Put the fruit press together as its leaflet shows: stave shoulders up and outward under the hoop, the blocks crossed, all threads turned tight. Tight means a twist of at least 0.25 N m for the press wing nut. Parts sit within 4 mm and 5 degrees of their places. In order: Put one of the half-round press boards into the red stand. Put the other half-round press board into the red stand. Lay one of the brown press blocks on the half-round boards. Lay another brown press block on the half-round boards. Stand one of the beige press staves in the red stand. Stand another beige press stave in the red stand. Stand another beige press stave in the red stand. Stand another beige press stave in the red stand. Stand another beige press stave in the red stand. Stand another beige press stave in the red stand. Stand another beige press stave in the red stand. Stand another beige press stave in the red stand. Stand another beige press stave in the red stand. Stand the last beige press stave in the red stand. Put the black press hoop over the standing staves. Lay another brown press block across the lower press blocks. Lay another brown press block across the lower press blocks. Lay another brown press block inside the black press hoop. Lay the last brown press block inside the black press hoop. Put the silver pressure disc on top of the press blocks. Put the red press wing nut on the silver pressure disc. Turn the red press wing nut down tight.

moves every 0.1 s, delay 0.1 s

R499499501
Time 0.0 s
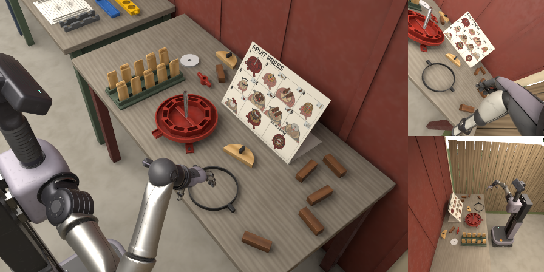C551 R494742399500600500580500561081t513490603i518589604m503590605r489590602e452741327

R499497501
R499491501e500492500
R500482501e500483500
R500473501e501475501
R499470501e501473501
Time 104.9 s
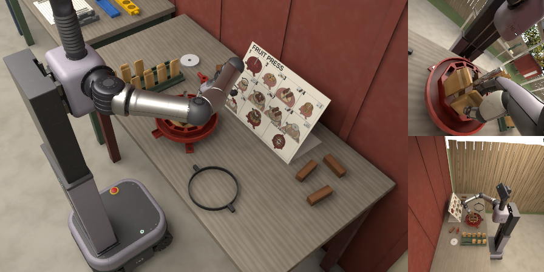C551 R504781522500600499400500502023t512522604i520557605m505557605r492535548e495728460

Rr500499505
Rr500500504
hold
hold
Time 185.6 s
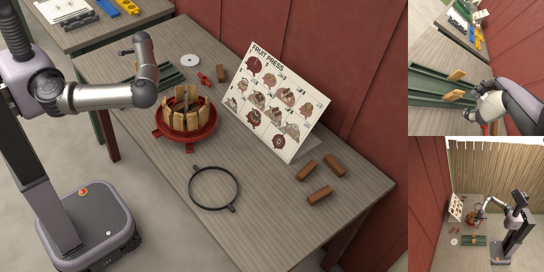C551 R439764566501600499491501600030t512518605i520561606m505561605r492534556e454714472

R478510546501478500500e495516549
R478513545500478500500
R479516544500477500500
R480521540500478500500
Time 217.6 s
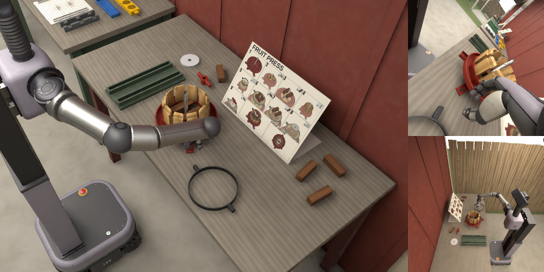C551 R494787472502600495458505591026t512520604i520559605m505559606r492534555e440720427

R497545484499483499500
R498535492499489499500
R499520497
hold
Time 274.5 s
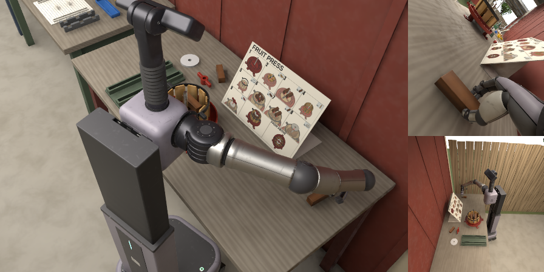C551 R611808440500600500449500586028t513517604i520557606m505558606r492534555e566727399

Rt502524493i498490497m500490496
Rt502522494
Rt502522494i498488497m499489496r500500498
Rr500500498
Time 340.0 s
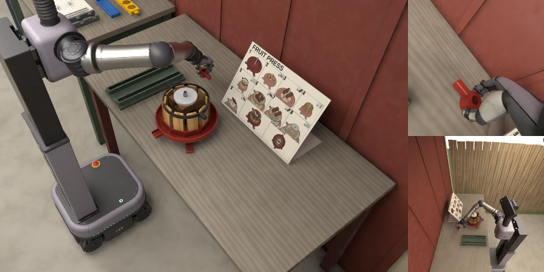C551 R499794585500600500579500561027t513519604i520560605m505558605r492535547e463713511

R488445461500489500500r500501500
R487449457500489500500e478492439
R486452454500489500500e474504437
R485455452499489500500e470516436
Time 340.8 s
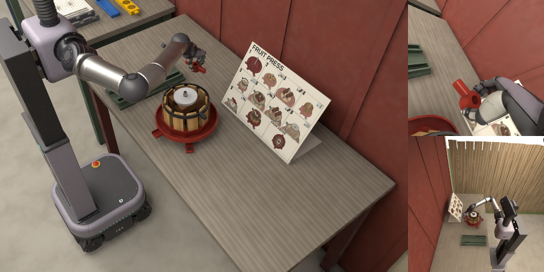C551 R490760552500600500559500581027t513520604i521560605m505558605r492536547e443717466

R483471443500488500500
R483476442499489500500
R484486444499490501500t502527490i497484495
R486497450499491501500
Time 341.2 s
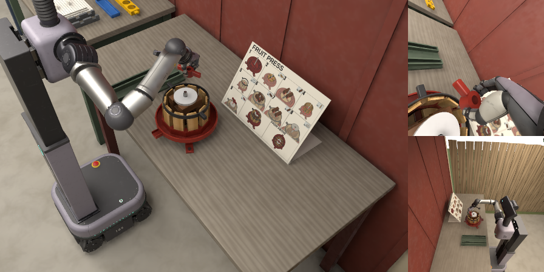C551 R486752534501600500549499587027t513520604i521560605m505558605r492536547e434732459

R490509465499493501500
R494516480499495501500
R497514492
hold
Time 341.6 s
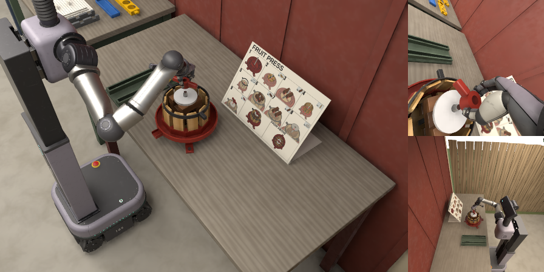C551 R482755522500600500541500591027t513520604i519560605m505558605r492536547e425743457

R499501500
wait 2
R499499501
R500502500
R500504500
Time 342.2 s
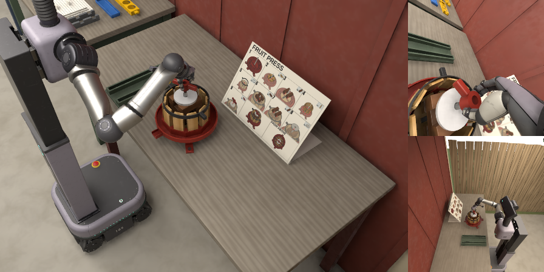C551 R482756522500600500541501591027t513520604i519560605m505558605r492536547e424744457

R500505500501500500500
R499505500
R499505500
R499505501
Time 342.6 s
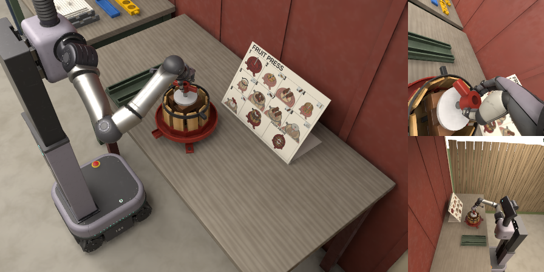C551 R482759522500600500541500591027t513520604i519560605m505558605r492536547e423745456

R500505501
R500505501
R500505500t501527490
R499505501
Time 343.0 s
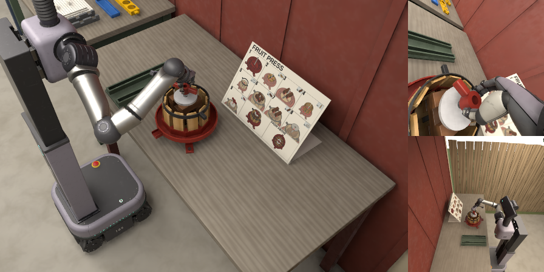C551 R483761522500600500541500591027t513520604i519560605m505558605r492536547e423746456

R499505501
R499504501
hold
R499498500
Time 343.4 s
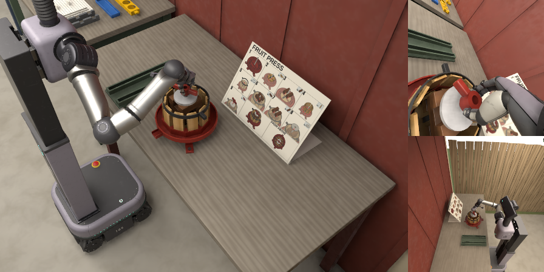C551 R483762522500600501541499591026t511521604i519560605m505559605r492536547e422746456

hold
hold
Rt503525491i498483495
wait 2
R499500500t502518495i499488497m500491497
Rt501505499i500496499m500497499
Rt500499500i500501500m500501500
Rt500498500i500502500m500502500
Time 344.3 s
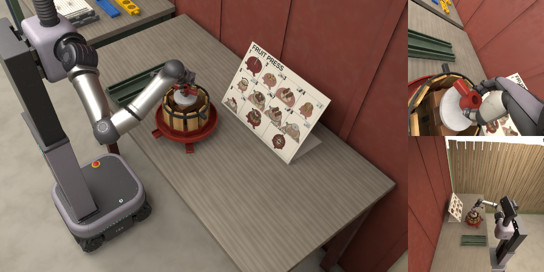C551 R483762522500600500541500591027t512520604i520560605m505559605r492536547e422746456

Rt500497500i499503500m500503500
Rt500495500i499504500m500504500
R499499501t500491500i500508500m500509500r500499504
Rt501493500i500506500m500506500r500498505
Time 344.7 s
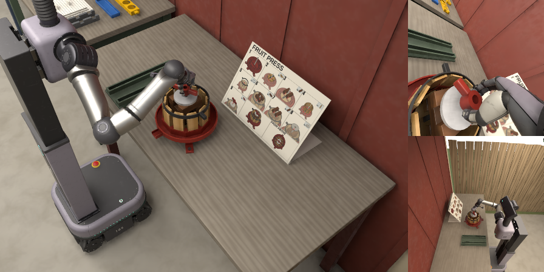C551 R482762521500600500541500591036t512516604i519565606m505564605r492536547e422746456

Rt501496500i501502500r500498506
Rr500499504
Ri500498500r500500503
Rr500500502
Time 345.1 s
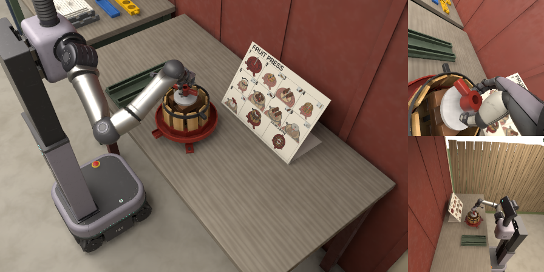C551 R482762521500600500541500591046t512510604i520569606m505569605r492534554e422746456

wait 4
R500500502
hold
hold
hold
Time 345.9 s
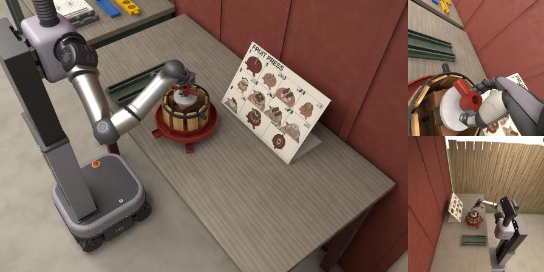C551 R483762522500600500541500591046t512510604i520568606m505569605r492534555e422746456

R500489502
R502479503
R507476510
R513481517
R515487521
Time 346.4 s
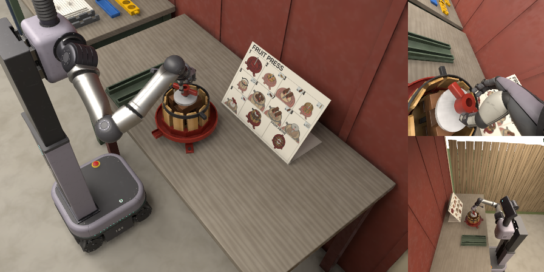C551 R483757523500600500541500591046t512510604i520568606m505569605r492534555e425743456

R515492519
R509495513
hold
hold
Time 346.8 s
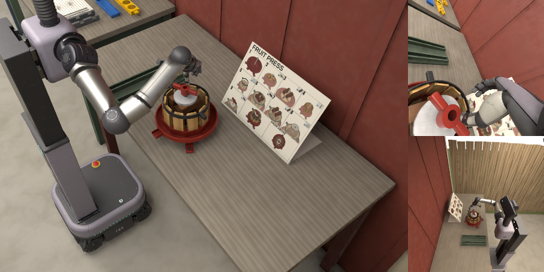C551 R488754529499600500541500591046t512510604i520568606m505569605r492534555e432735458

hold
Ri500501500
Rt513507501i501508499m501503501r500500501
Rt536525494i502525495m500514501r500499513
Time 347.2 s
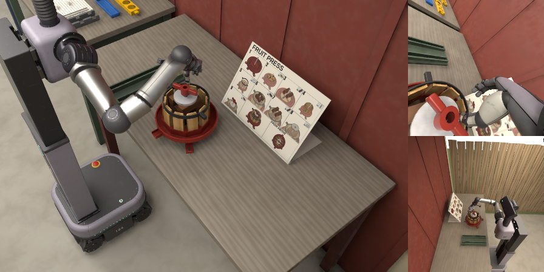C551 R489754529500600500541500591046t513510604i520569606m505569605r492534555e432735458

Rt545544481i502540486m500536497r497521540
Rt531557467i502541479m499547487r494564540
Rt503555462i501524485m499540483r494582515
Rt487538473i500510492r496568486
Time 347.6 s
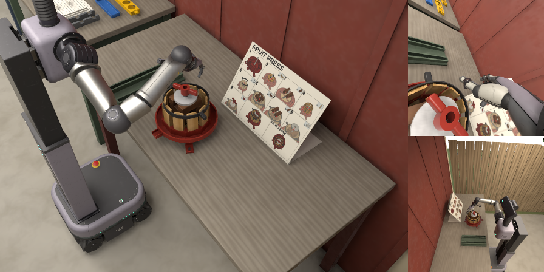C551 R489754529500600500541500591040t563559582i522612590m505611600r487572602e432735458

Rt490516489i500505495m499509492r500526488
Rt495502500i497494505m499499501r500506495
Rt497489508i492470520m499464516r501484510
Rt490477511i492442523m500425503r503442510
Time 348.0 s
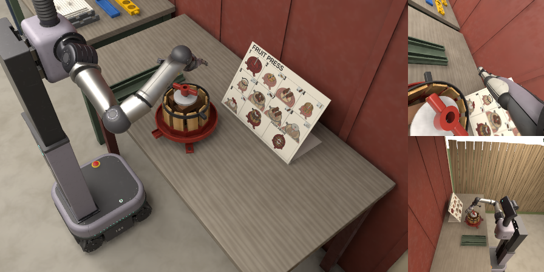C551 R489754529500600500541500591018t549582567i519609593m503616597r486613590e432735458

Rt480466506i496432512m502421471r506422481
Rt473463496i499454502m502450460r505438461
Rt480475494i500480498r503474460
Rt488485495i500494499
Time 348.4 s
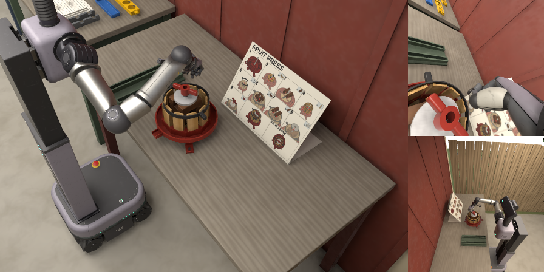C551 R489754529500600500541500591000t524543570i514545606m505537568r491534563e432735458

Rt494494499i500496499m500499495r500500493
R500501501t497497499i501495499m500500496
R500509500
R501517499499500500500
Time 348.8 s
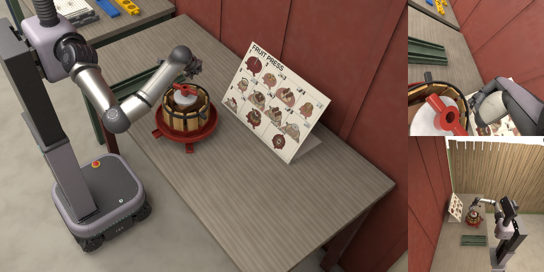C551 R489754529500600500541500591000t518538568i514541605m505536563r491534556e432735458

R505520494
R509517488
R510511484
R509505480
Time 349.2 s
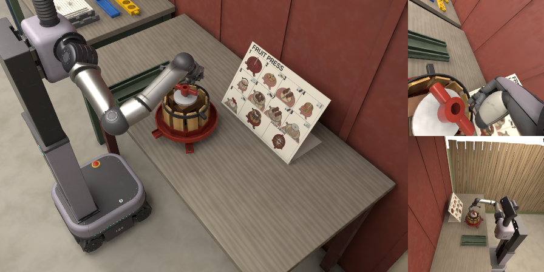C551 R491760526499600500541501591000t518537568i515540605m505536562r491534556e430736458

R504501473
R497500466e483521497
R484500465e475528496
R471500469e469530496
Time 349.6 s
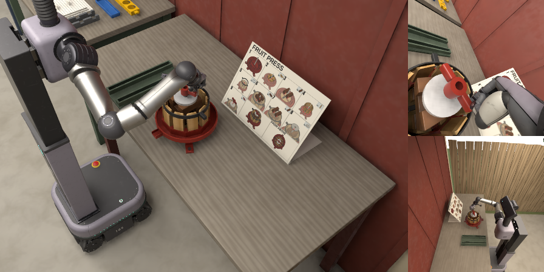C551 R491761515500600500541500591000t518537568i515542605m505536562r491534556e425743456

R460500482e466528496
R455500496
R457500514i500498499
R464500528i500497499
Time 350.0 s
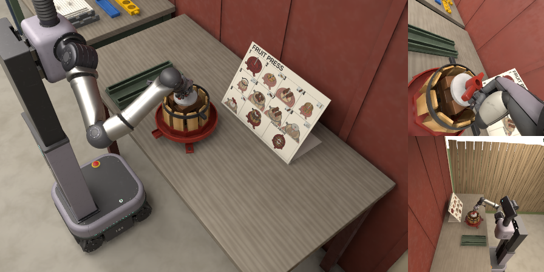C551 R477761511500600500541500591000t518537568i515540605m505536562r491534556e414751455

R477501539i500497499e503499500
R491501545e518491502
R508500545i499500500
R522500540i499502501
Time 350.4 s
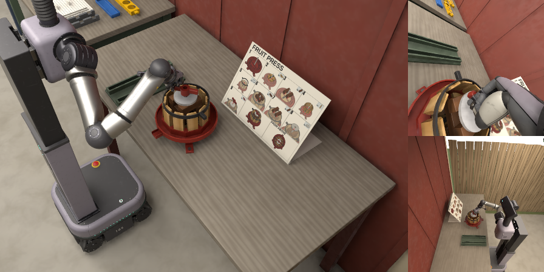C551 R472762523500600499541501591000t518537568i515537603m505536562r491534556e415751455

R535500528i499503501
R542501514
R544500497
R540500482i499503501
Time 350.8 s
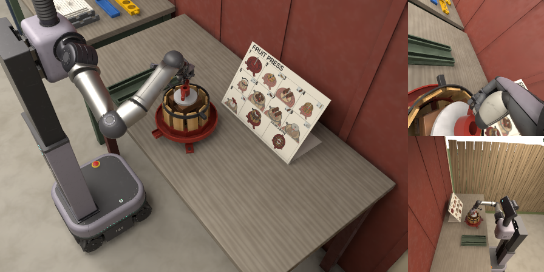C551 R485762532499600499541501591000t518537568i515538604m505536562r491534556e430738458

R530500468
R517500460
R500501456500500499500e480526496
R485500458e473531496
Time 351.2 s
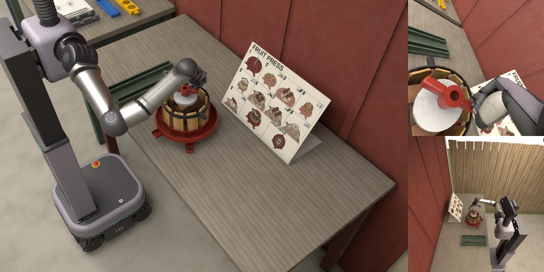C551 R493762519500600500541500591000t518537568i514542605m505536562r491534556e428740457

R471500467e468532496
R461500479e466528496
R455500495i500498499e468523497
R456500510i500497499e474517499
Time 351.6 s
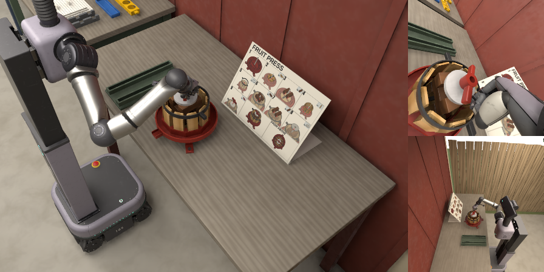C551 R483762510501600500541500591000t518537568i514542605m505536562r491534556e419749456

R463500526e486509500
R474500537i500498499
R489501544
R504501546
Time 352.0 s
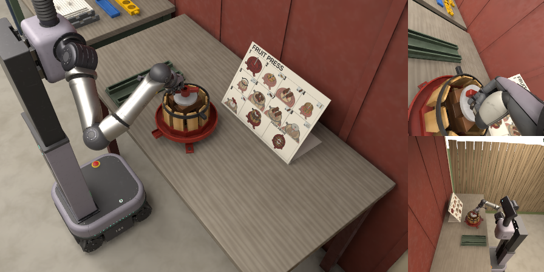C551 R472762519500600499541500591000t518537568i515538604m505536562r491534556e413753456

R520501541i499502501
R533501531i499503501
R542500516i499502501e533474508
R545500501e525478507
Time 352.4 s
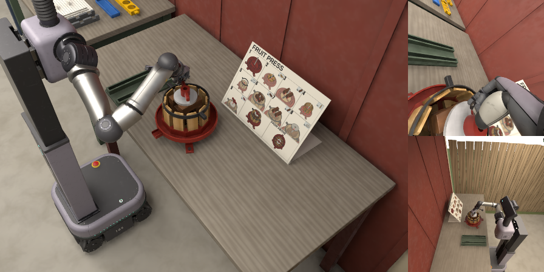C551 R479763531500600499541501591000t518537568i515538604m505536562r491534556e424744456

R541500484
R533500471
R518500461i500501500
R503500456
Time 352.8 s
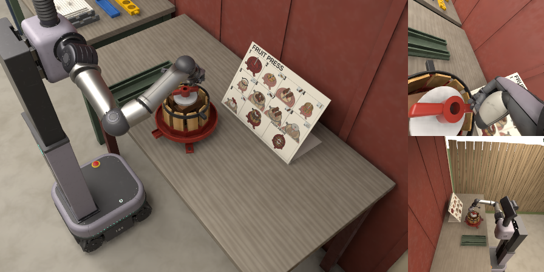C551 R492763526500600500541500591000t518537568i514540605m505536562r491534556e430738458

R487500458
R473500464i499502500
R462500477e465530497
R455500491e466527499
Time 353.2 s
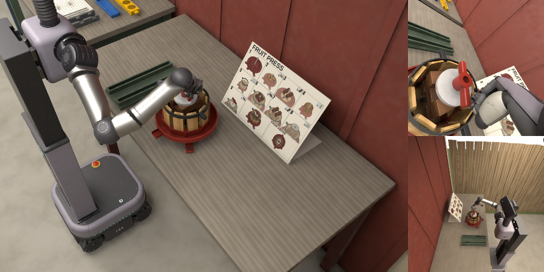C551 R488763512500600500541500591000t518537568i515539604m505536562r491534556e422746456

R456500509e473520500
R461500523e483511500
R473500536i499503501e498501500
R486501543e513492501
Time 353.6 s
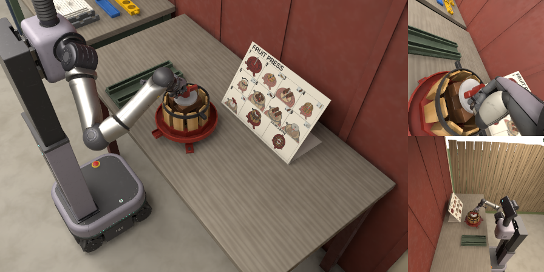C551 R473763514501600500541500591000t518537568i515539604m505536562r491534556e412754456

R503501545e527483501
R517501542e536475503
R531500532e539470505
R540500520e535469506
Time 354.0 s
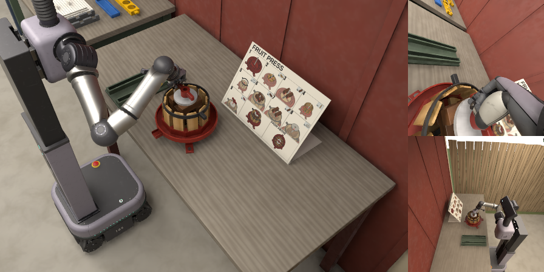C551 R476764530500600499541501591000t518537568i514541605m505536562r491534556e423746457

R544500503e526475506
R542500488i500501500
R534500472
R522501462
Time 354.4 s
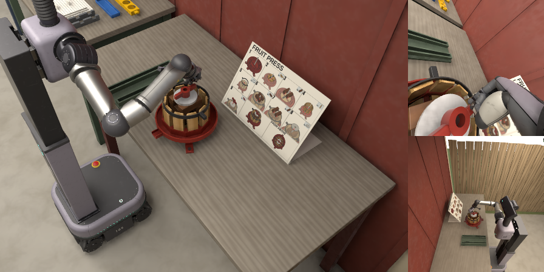C551 R491764528500600500541501591000t518537568i515540604m505536562r491534556e430739458

R506500457i499503501
R490500457i499503501
R474500464e469530496
R463500474i500499500e465530497
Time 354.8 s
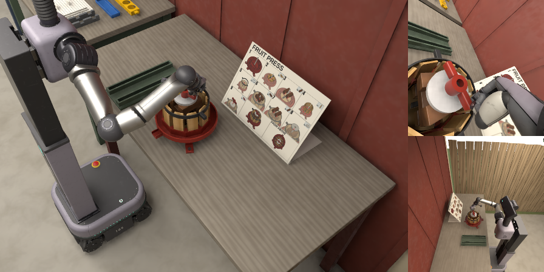C551 R491764515500600500541500591000t518537568i514543606m505536562r491534556e426744457

R457500490e466526498
R455500505i500497499e471520499
R460500521e481512499
R469500533i500498499e494504500
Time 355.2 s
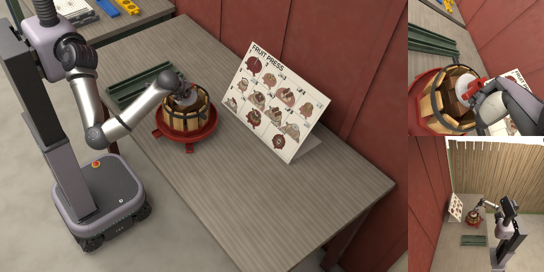C551 R475764513501600500541500591000t518537568i514541605m505536562r491534556e412755456

R485500542i500498499e511494500
R499501546i500498499e525485501
R516501543e536476503
R529501535e539470504
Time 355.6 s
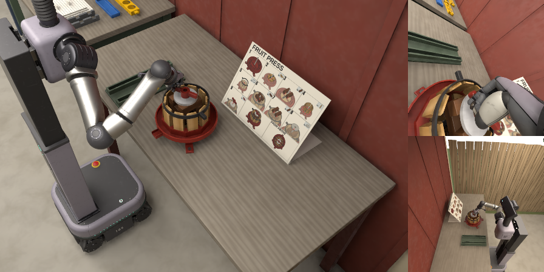C551 R472765525500600499541501591000t518537568i515538603m505536562r491534556e415752456

R539500521e536470506
R544500506
R542500489
R535501477
